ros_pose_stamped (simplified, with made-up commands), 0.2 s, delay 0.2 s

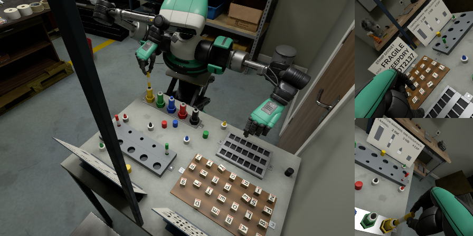R 399 -60 1051, 1 -1 -100, 94 -34 1, 0, tips 15 37 124, 16 60 125, 6 45 63, -10 43 55, -22 42 51. L 545 459 1063, 0 0 -100, -91 41 0, 26, tips 15 -18 125, 15 -76 125, 7 -43 74, -10 -40 66, -21 -40 59. Base. Camera 1084 399 1639, -61 -26 -75, -43 90 3
right_pose: {position: {x: 0.3987, y: -0.0601, z: 1.0515}, orientation: {x: 0.820, y: 0.573, z: -0.001, w: 0.007}}
right_gripper: {position: 0.0003}
right_thumb: {thumb_x: 0.0154, thumb_y: 0.0370, thumb_z: 0.1242}
right_index: {index_x: 0.0156, index_y: 0.0599, index_z: 0.1252}
right_middle: {middle_x: 0.0061, middle_y: 0.0447, middle_z: 0.0628}
right_ring: {ring_x: -0.0104, ring_y: 0.0432, ring_z: 0.0554}
right_little: {little_x: -0.0221, little_y: 0.0418, little_z: 0.0505}
left_pose: {position: {x: 0.5448, y: 0.4593, z: 1.0628}, orientation: {x: 0.541, y: -0.841, z: 0.000, w: 0.001}}
left_gripper: {position: 0.0265}
left_thumb: {thumb_x: 0.0149, thumb_y: -0.0180, thumb_z: 0.1246}
left_index: {index_x: 0.0155, index_y: -0.0756, index_z: 0.1254}
left_middle: {middle_x: 0.0066, middle_y: -0.0433, middle_z: 0.0738}
left_ring: {ring_x: -0.0100, ring_y: -0.0404, ring_z: 0.0661}
left_little: {little_x: -0.0211, little_y: -0.0396, little_z: 0.0592}
base: {forward: 0.0000, left: 0.0000, turn_left: 0.000}

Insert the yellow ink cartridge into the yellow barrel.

right_pose: {position: {x: 0.3959, y: -0.0593, z: 1.0322}, orientation: {x: 0.819, y: 0.573, z: 0.011, w: 0.019}}
right_gripper: {position: 0.0000}
right_thumb: {thumb_x: 0.0162, thumb_y: 0.0469, thumb_z: 0.1202}
right_index: {index_x: 0.0168, index_y: 0.0496, index_z: 0.1219}
right_middle: {middle_x: 0.0060, middle_y: 0.0447, middle_z: 0.0627}
right_ring: {ring_x: -0.0102, ring_y: 0.0427, ring_z: 0.0556}
right_little: {little_x: -0.0214, little_y: 0.0413, little_z: 0.0508}
left_pose: {position: {x: 0.5447, y: 0.4594, z: 1.0628}, orientation: {x: 0.541, y: -0.841, z: 0.000, w: 0.001}}
left_gripper: {position: 0.0263}
left_thumb: {thumb_x: 0.0148, thumb_y: -0.0182, thumb_z: 0.1245}
left_index: {index_x: 0.0155, index_y: -0.0757, index_z: 0.1253}
left_middle: {middle_x: 0.0066, middle_y: -0.0433, middle_z: 0.0739}
left_ring: {ring_x: -0.0100, ring_y: -0.0404, ring_z: 0.0656}
left_little: {little_x: -0.0208, little_y: -0.0395, little_z: 0.0592}
base: {forward: 0.0000, left: 0.0002, turn_left: 0.000}
